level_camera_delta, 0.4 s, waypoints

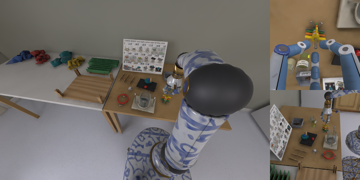R 243 502 396, 0 100 0, -71 0 71, 22, tips 0 -19 146, 16 9 146, -16 10 146. Base. Camera 624, 0 77 63, 100 0 0

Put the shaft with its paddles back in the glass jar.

R500511499500500500495t500502499i497499498m503498498 B500500500
